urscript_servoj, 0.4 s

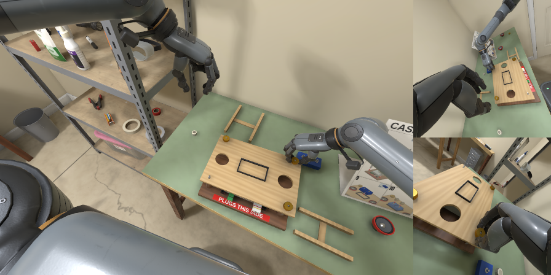R joints 36 58 -46 103 90 -61 -44, 532 -159 928, -2 -2 -100, 14 99 -2, 16, tips 15 29 123, 25 63 125, 6 60 123, -13 40 59. L joints 86 98 -70 128 126 -56 -25, 469 178 1198, -1 0 -100, -34 94 0, 32, tips 17 -22 123, 26 -71 125, 6 -71 125, -13 -40 66. Torso joints 747. Base. Camera 120 25 1493, 57 20 -80, 34 -94 0
servoj([0.6249, 1.0060, -0.7958, 1.7971, 1.5731, -1.0639, -0.7731]) # right
rq_move(214) # right
set_thumb([0.015, 0.029, 0.123]) # right
set_index([0.025, 0.063, 0.125]) # right
set_middle([0.006, 0.060, 0.123]) # right
set_ring([-0.013, 0.040, 0.059]) # right
servoj([1.5008, 1.7146, -1.2160, 2.2389, 2.2012, -0.9796, -0.4373]) # left
rq_move(169) # left
set_thumb([0.017, -0.022, 0.123]) # left
set_index([0.026, -0.071, 0.125]) # left
set_middle([0.006, -0.071, 0.125]) # left
set_ring([-0.013, -0.040, 0.066]) # left
set_torso([0.747])
set_base([0.000, 0.000, 0.0000])

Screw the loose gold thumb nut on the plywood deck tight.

servoj([0.3570, 0.9710, -0.7431, 2.0445, 0.7266, -0.9589, 0.3563]) # right
rq_move(253) # right
set_thumb([0.020, 0.048, 0.117]) # right
set_index([0.024, 0.051, 0.121]) # right
set_middle([0.006, 0.054, 0.121]) # right
set_ring([-0.013, 0.042, 0.057]) # right
servoj([1.4983, 1.7152, -1.2177, 2.2390, 2.1998, -0.9773, -0.4401]) # left
set_middle([0.006, -0.071, 0.124]) # left
set_torso([0.748])
set_base([0.000, 0.000, 0.0005])
